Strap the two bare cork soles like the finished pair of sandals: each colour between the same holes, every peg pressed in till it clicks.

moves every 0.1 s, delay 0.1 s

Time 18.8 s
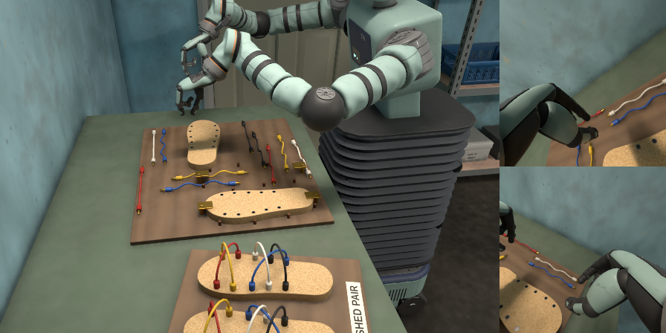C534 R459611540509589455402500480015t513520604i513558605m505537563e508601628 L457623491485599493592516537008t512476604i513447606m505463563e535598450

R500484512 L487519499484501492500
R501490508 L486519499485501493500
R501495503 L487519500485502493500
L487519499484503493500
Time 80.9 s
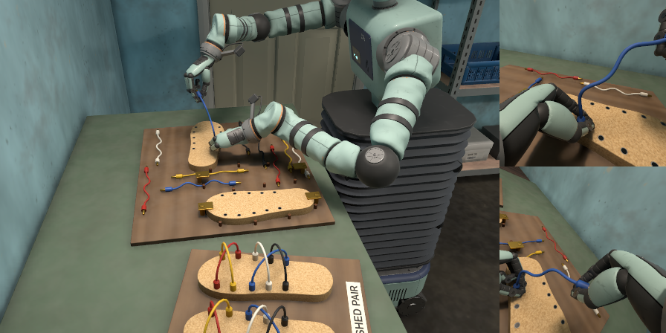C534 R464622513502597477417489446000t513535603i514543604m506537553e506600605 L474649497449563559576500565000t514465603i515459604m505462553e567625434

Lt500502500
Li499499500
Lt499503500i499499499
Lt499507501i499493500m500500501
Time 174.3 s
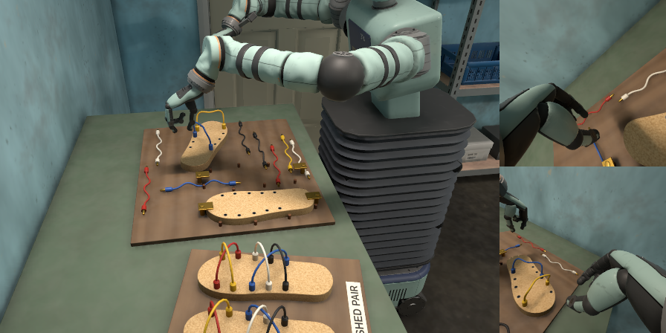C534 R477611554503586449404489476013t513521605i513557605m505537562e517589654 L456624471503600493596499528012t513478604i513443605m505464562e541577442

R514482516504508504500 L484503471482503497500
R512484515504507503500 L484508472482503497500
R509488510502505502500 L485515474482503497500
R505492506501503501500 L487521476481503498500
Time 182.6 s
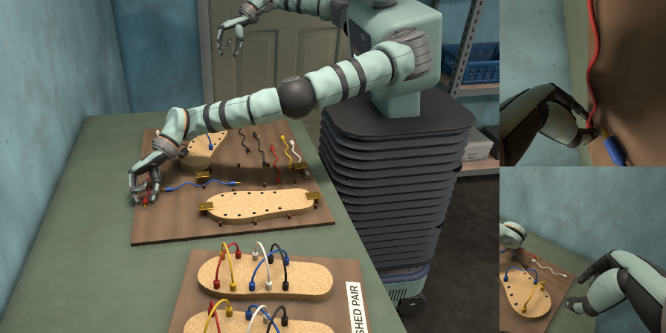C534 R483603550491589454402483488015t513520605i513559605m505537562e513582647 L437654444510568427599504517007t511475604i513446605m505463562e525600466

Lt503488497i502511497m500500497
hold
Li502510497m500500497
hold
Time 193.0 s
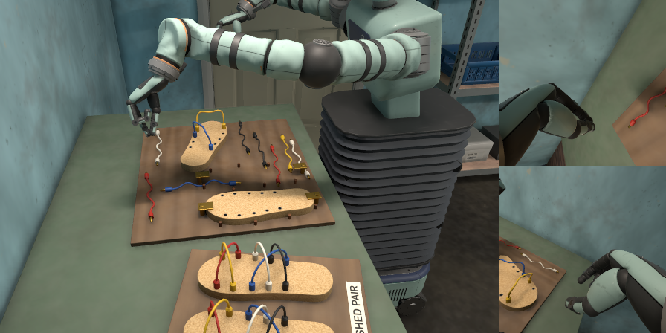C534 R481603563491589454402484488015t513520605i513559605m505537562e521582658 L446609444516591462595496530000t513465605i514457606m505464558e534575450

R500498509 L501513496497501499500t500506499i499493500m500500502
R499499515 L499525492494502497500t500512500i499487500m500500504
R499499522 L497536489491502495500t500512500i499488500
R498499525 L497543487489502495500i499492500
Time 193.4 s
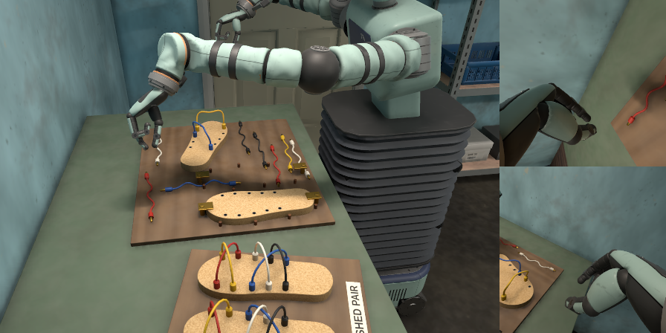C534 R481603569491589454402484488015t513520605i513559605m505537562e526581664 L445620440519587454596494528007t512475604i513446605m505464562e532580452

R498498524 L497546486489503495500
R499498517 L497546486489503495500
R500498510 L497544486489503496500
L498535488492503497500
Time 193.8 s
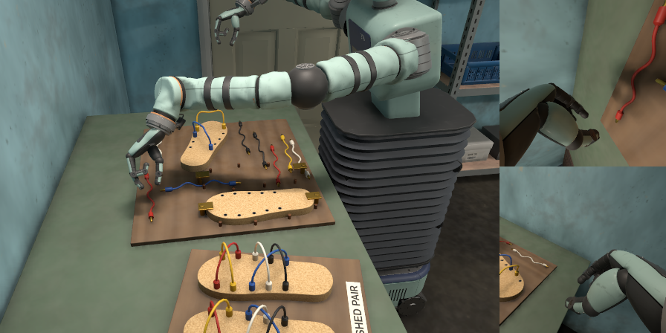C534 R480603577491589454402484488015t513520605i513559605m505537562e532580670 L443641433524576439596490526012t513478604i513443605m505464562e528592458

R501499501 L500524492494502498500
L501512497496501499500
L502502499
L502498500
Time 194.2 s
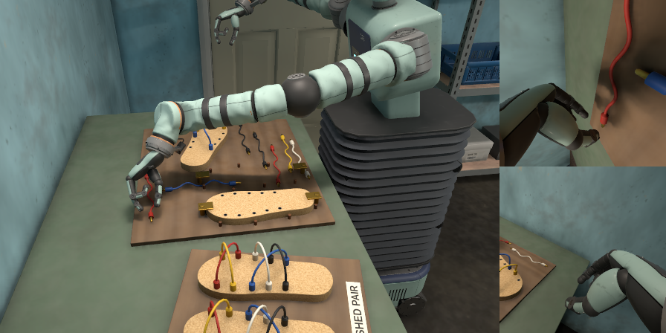C534 R480603577491589454402484488015t513520605i513559605m505537562e532579670 L443648431524571434596490524012t513478604i513443605m505464562e527596461

hold
hold
hold
R501498499
hold
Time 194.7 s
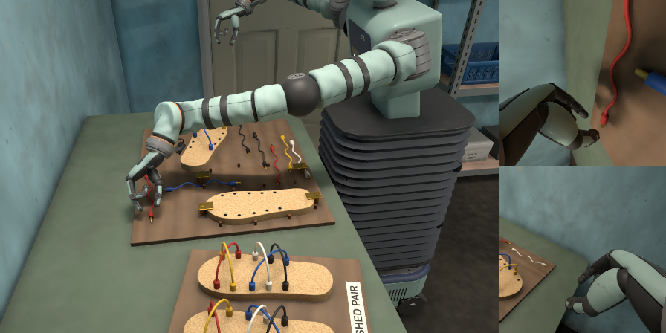C534 R480603577491589454402484488015t513520605i513559605m505537562e532579670 L442648431524571434596490524012t513478604i513443605m505464562e527596462

R501499499
hold
hold
L503502500
L503506500
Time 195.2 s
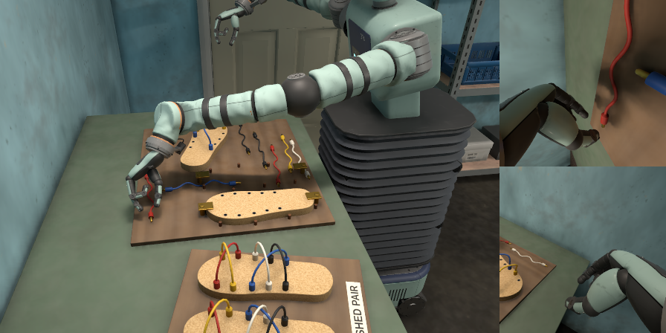C534 R479603577491589454402484488015t513520605i513559605m505537562e532580670 L443648431524571434596490524012t513478604i513443605m505464562e527596462

L503511501
L503513501501499500500t500498500i500502500
L502510501
L502506500t501493499i501506499m500500499
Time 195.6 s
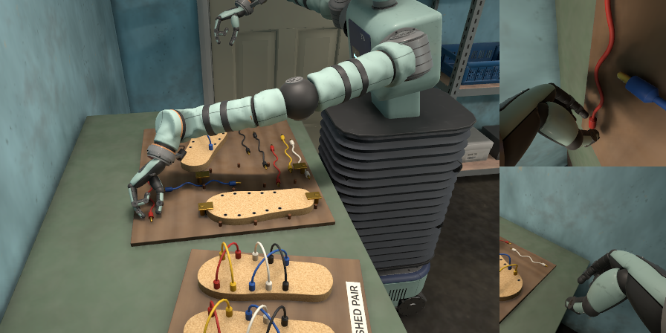C534 R479603577491589454402484488015t513520605i513559605m505537562e532580670 L443653431525572435596489525010t513477604i513445605m505464562e526600464

L503504501t500500501i500499500m500500501
Lt500497499i501504499m500500499
Lt501493498i502510498m500500498
Lt501490497i502513497m500500497
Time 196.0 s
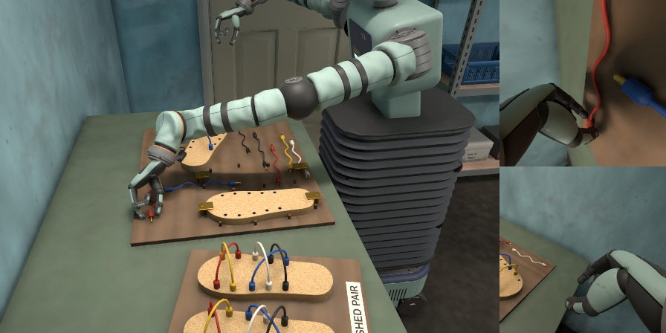C534 R480603577491588454402483488015t513520605i513559605m505537562e532580670 L443654431524571435596490525006t513473603i512445605m505463561e526600465

Lm500500497
L503503500503500500500t500495499m500500497
L504502500507500502500t499509503i500500501m500500502
L505500499511499504500t499511503i500499500m500500504
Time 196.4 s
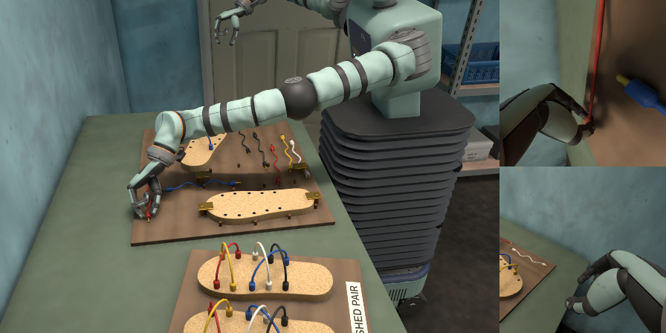C534 R480603577491589454402484488015t513520605i513559605m505537562e532580670 L442653431523575437596491525001t513468603i513446605m506464558e527599463

L504499498514499505500t499511502e507493485
L503498498516499506500t500503501
L503497498518499506500t500499500i500501500
L503497498518499507500
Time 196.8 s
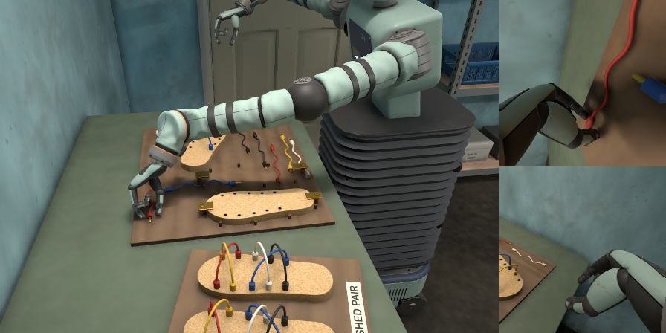C534 R480603577491589454402484488015t513520605i513559605m505537562e532580670 L443653430517589457597494525010t513477605i513445605m506463562e531596455

L504497499517499507500
L504497499517500507500i500501500
L503498498516500507500
L502499498513500506500
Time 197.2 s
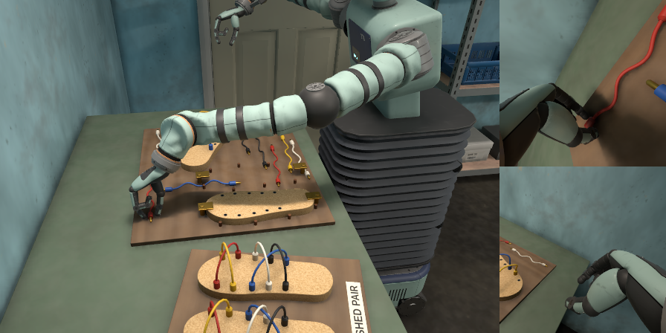C534 R480603577491589454402484488015t513520605i513559605m505537562e532580670 L443653430506598481597498525008t513476605i513446605m506463562e536597448

L503500499509500504500
L502501500505500502500
L502502500
hold
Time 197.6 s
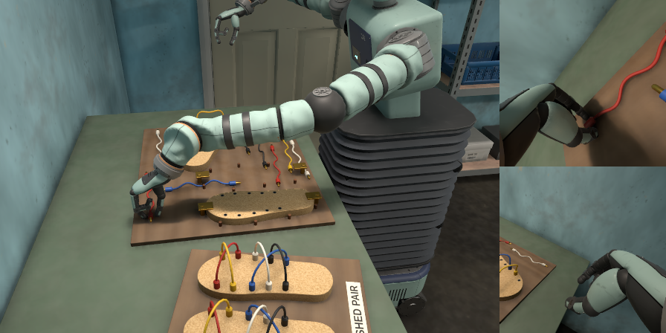C534 R480603577491589454402483488015t513520605i513559605m505537562e532580670 L443653430502599490597500525008t512475605i513446605m506463562e538598446

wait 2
Lt501495500i501505500
L501502501
Lt500494500i501506500
Lt500494500i501507500
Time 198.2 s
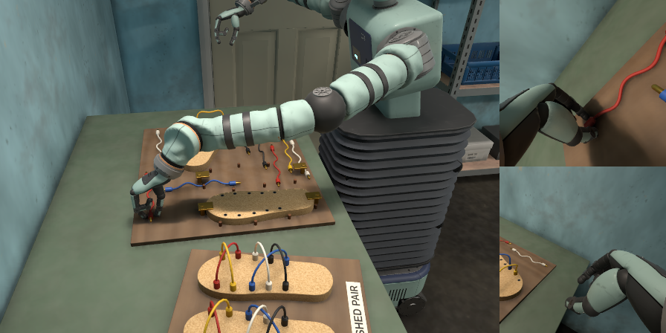C534 R480603577491589454402484488015t513520605i513559605m505537562e532580670 L443653430502599490597500525004t513473605i513447606m506463562e537598446

Lt500495500i501508500
Lt500500499i501508499
Lt500495498i501508497
Lt501492497i502511496m500500497
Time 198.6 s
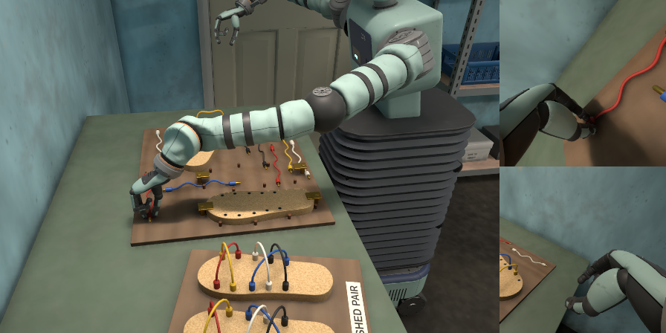C534 R480603577491589454402484488015t513520605i513559605m505537562e532580670 L443653430502599490597501525001t513470605i513449607m506463562e538598446

L502502501
L502502501i502512496
L502502501m500500497
hold
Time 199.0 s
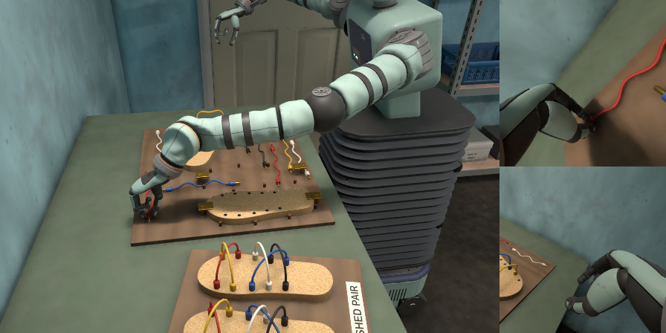C534 R480603577491589454402484488015t513520605i513559605m505537562e532580670 L443653430502599490597501525000t513469604i513449606m506463559e537598446

Lm500500497
hold
L503502500499500499500m500500497
L503502497496500498500
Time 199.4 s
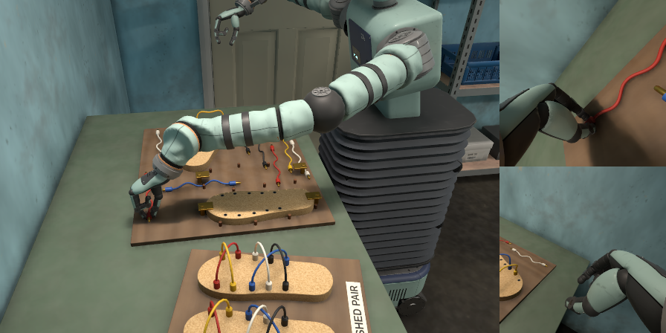C534 R480603577491589454402484488015t513520605i513559605m505537562e532580670 L443653430502599489597501525000t513469604i513450606m506463556e537598446

L505502493492499497500
L507502487487499496500
L508502483484499495500
L508502482482499495500
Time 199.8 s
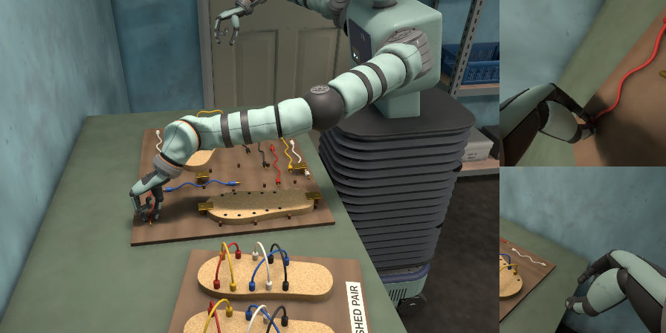C534 R480603577491589454402484488015t513520605i513559605m505537562e532580670 L444653425507596473597500526000t513470605i513451606m506463554e537597447

L508502482481499495500
L507503481482499494500
L507503481482499494500
L508503481483499495500
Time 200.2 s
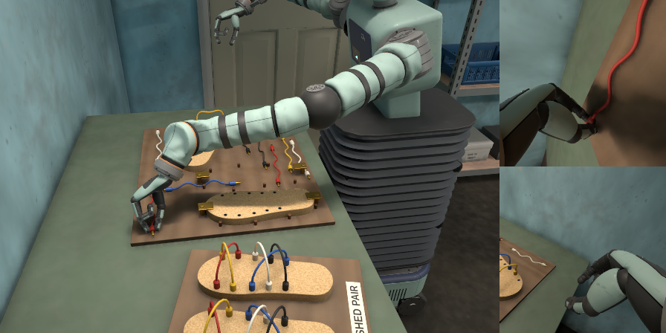C534 R480603577491589454402484488015t513520605i513559605m505537562e532580670 L446653418514586452596500527000t513470605i513451606m506463554e536597448

L507503483487499497500
L506503485493499498500t501491498i501508498m500499500
L506503488t501495499i501504499
L505501492t501500500i500501500m500501500
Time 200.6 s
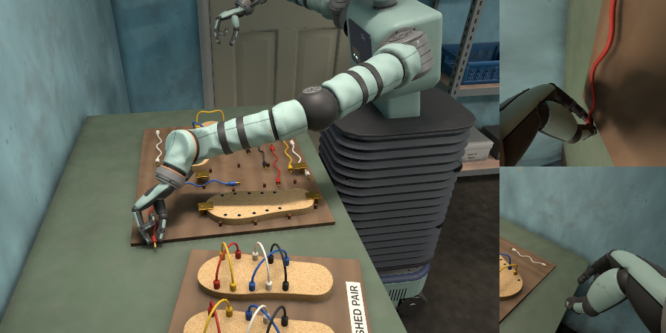C534 R479603577491589454402484488015t513520605i513559605m505537562e532580670 L449655410518578440596500528001t512470605i513451606m506462554e535599450

L503499495t501501500i500500499m500501500
Lt500502500i500499500
Lt500502499i500498499
Lt500502500i500497500
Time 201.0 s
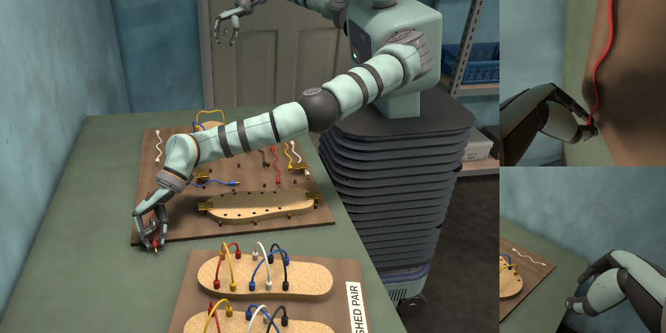C534 R480603577491589454402484488015t513520605i513559605m505537562e532580670 L449655409518577439596500528004t513473605i513449606m506463554e535599450

Lt500504500i499496500m500500502
Lt500502500m500502503
Li500498500m500500505
hold
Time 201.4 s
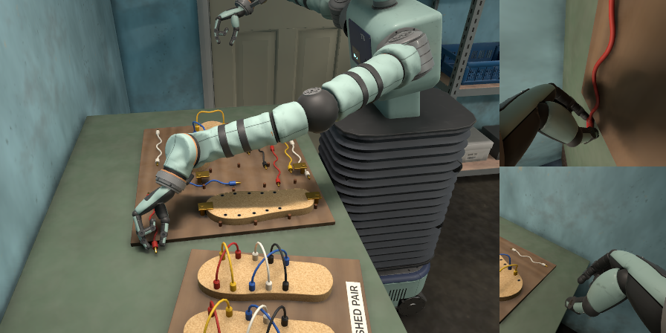C534 R479603577491589454402484488015t513520605i513559605m505537562e532580670 L449655409518577439596500528007t513475605i513446606m506465557e535599450

Lm499499503
hold
L502499501500501500500m500500502
Lt500494500i500506500m500500502
L502499501500501500500
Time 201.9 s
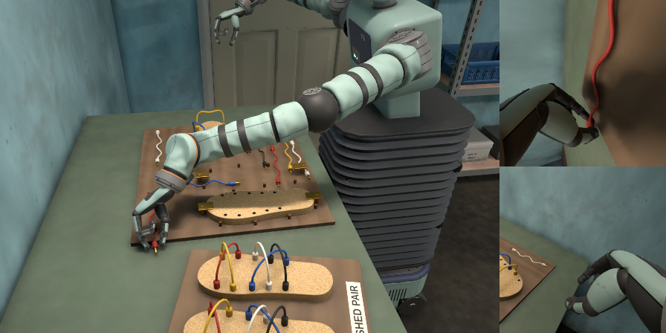C534 R480603577491589454402484488015t513520605i513559605m505537562e532580670 L449655409517577439596500527008t513475605i513445606m505464561e535599449

Li500507500
Lt500496500i501506500
Lt500495498i501506498
Lt501490496i502510495m500500498
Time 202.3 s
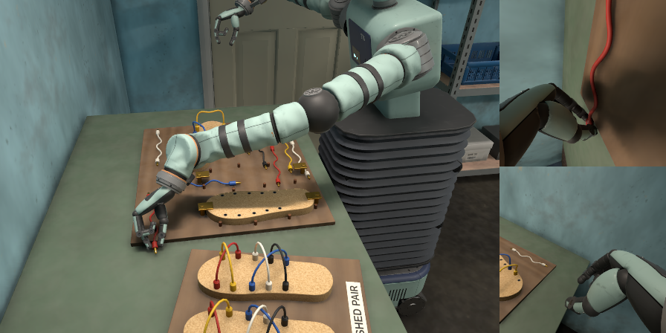C534 R480603577491589454402484488015t513520605i513559605m505537562e532580670 L449655409517577439596500527001t513471605i513451607m505464562e535599449

L502497500t501487495i502513494m500500497
L502495501
L502492501500501501500i502512496m500500497
L502489501
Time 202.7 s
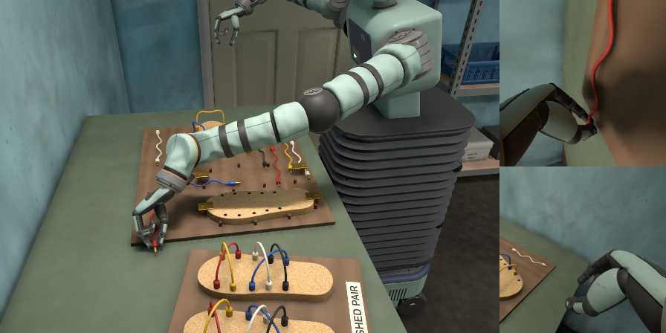C534 R479603577491589454402484488015t513520605i513559605m505537562e532580670 L449654409517577439596500526000t512470604i513452605m505464559e536599448

L502486502500500500500m500500497e499491500
L502483503
L501477504
L500471506501500500500t502488496m500500498
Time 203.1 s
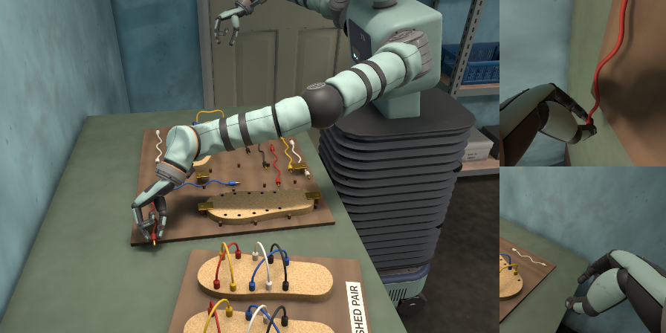C534 R479603577491589454402484488015t513520605i513559605m505537562e532580670 L449648410516577439597500526000t512470604i513452606m505463556e537594446

L500467508502500500500
L500464509503499500500
L499462511505499500500m500499498
L498462512506499500500
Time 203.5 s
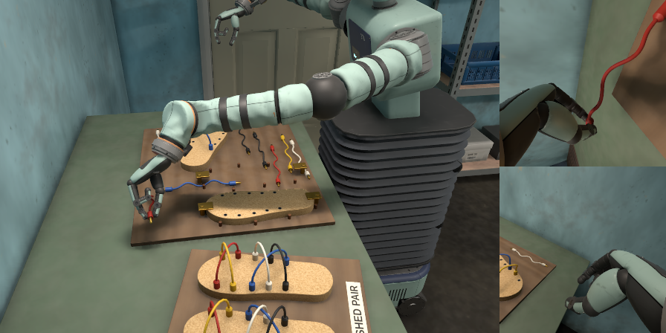C534 R480603577491589454402484488015t513520605i513559605m505537562e532580670 L448634413517580442596499527000t513470604i513452606m505463555e537587445

L499463512507499500500
L499464513508499500500
L501466515508499500500
L503471518508499501500
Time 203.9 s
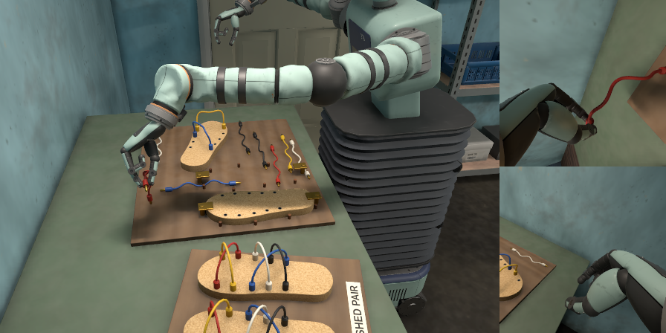C534 R479603577491589454402484488015t513520605i513559605m505537562e532580670 L447618419517586452596496527001t513470604i513452606m505462553e536580447

L506477522508498501500e500487502
L509483526509498500500
L511488529509499500500
L513491532509499500500
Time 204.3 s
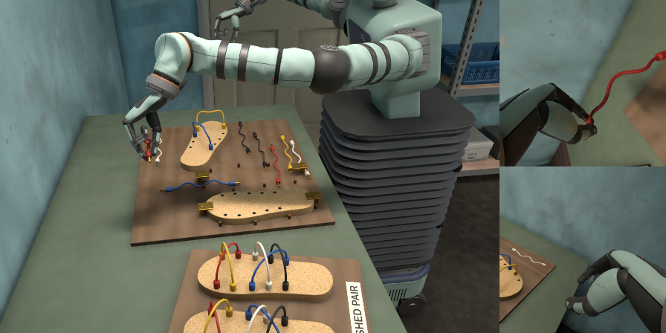C534 R480603577491589454402484488015t513520605i513559605m505537562e532580670 L449610430517591463596494529001t513470604i513452606m505462553e538575445

L514493534509498500500
L514494535509498500500
L514495535509498500500
L514495534508498500500
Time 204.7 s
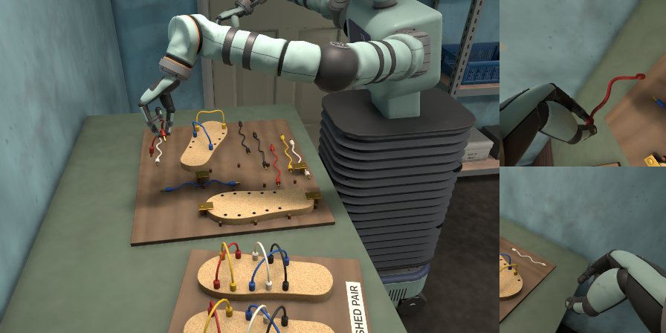C534 R480603577491589454402484488015t513520605i513559605m505537562e532580670 L455607445517595476595490530001t513470604i513452606m505462553e541573443

L514494534508498500500
L514494535509498501500
L514494535509498501500
L514495534509498500500e500493502
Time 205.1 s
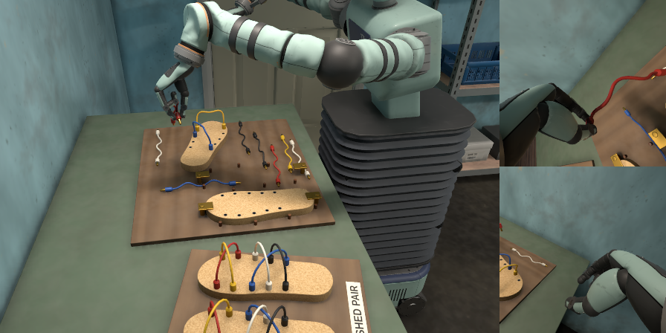C534 R479603577491589454402484488015t513520605i513559605m505537562e532580670 L461605461516598488594488531001t513470604i513452606m505462553e543571442

R501498499 L514495534509497500500
R499498496 L514494535509497500500
R497499488 L514495535509498501500
R493499479 L513495534509498501500
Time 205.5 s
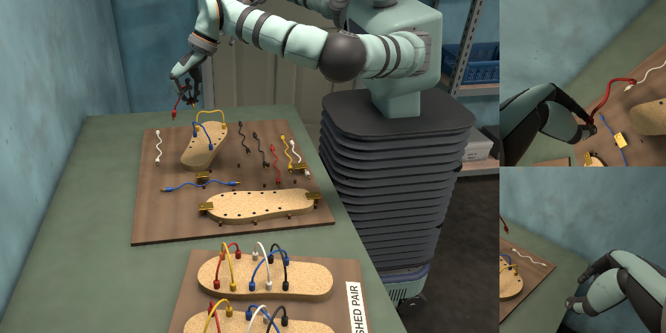C534 R479603576491589454402484488015t513520605i513559605m505537562e529580667 L466604477516599502593484533001t513470604i513452606m505462553e543568442

R491498471 L513495533509498500500
R490498466 L514494533509498500500
R489498464 L514494534509498501500
R489498465 L514494534508498501500
